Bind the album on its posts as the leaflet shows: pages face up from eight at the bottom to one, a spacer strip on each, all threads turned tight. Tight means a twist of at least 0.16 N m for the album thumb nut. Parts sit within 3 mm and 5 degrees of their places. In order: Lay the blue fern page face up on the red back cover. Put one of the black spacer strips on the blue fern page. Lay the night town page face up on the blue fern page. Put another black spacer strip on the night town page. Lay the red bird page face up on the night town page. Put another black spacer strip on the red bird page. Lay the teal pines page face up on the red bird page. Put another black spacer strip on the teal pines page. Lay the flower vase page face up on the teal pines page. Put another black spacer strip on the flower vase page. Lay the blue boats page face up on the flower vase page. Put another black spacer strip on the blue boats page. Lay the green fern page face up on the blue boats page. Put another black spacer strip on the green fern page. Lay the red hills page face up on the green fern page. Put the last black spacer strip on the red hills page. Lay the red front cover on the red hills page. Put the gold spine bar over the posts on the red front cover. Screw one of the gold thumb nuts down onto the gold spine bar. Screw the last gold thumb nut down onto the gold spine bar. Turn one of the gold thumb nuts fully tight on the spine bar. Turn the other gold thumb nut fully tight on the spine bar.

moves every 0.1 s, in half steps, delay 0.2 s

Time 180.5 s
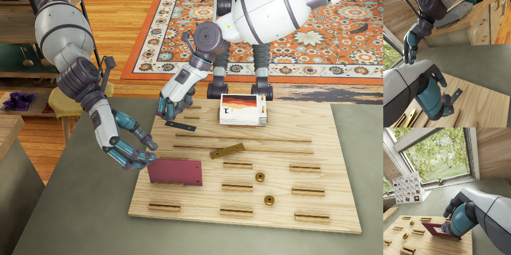C544 R465658393576565492488501401016t522540653i530577655m505576654e388600529 L478676448492600505566502575013t524465633i526418635m509446593e605571462

L495502504497458491500e444500499
L497516503497462492500
L497532503497470492500
L497540503498484494500e471544496
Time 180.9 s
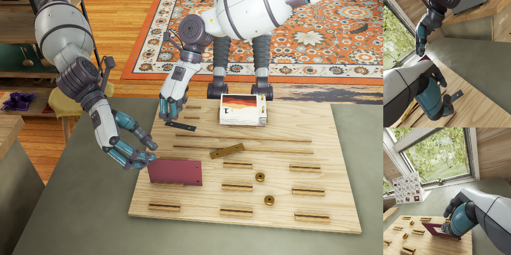C544 R465658393576565492488501401016t522540653i530577655m505576654e388600529 L477676448497600501539500592013t524465633i526418635m509446593e596572462

L499538503e496554495
L501524502e503540497
L500506500500500500500
hold
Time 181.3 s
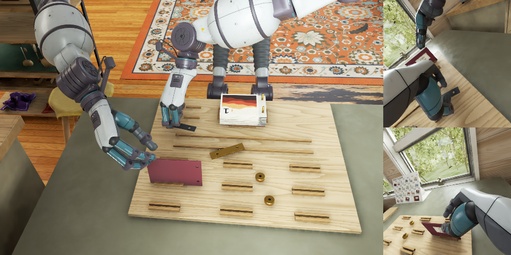C544 R464658393576565492488501401016t522540653i530577655m505576654e388600529 L477684449500600501529500596013t524465633i526418635m509446593e591581461

hold
hold
hold
hold
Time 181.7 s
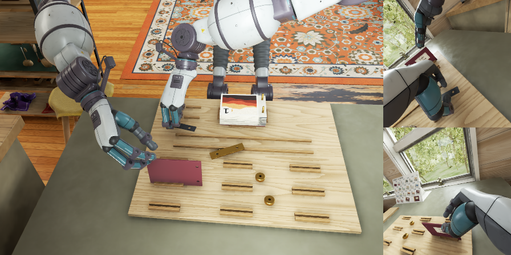C544 R464658393576565492488501401016t522540653i530577655m505576654e388600529 L477684449500600501529499596013t524465633i526418635m509446593e591583461

L501512496
L502522493500498500500
L501526496
L499520498
L500510500
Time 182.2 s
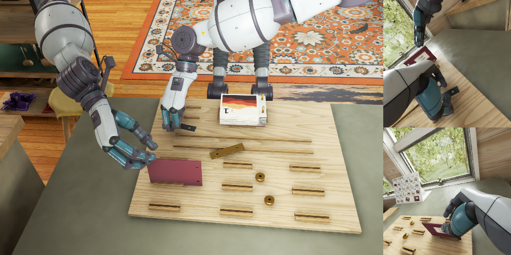C544 R465658393576565492488501401016t522540653i530577655m505576654e388600529 L477686448500600501529499596013t524465633i526418635m509446593e591584461

hold
hold
hold
hold
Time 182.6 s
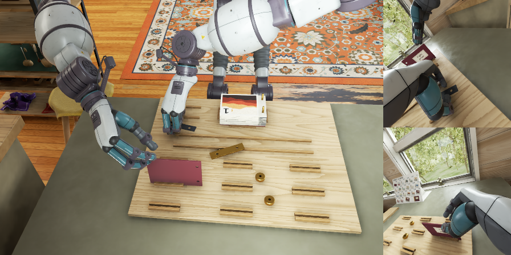C544 R465658393576565492488501401016t522540653i530577655m505576654e388600529 L477689448499600501529499596013t524465633i526419635m509446593e590586461

Lt500497500i500503500
Lt500495500i500504500
Lt500496500i500504500
Li501504500
Lt500499500i501504501
Lt500499500i501504501
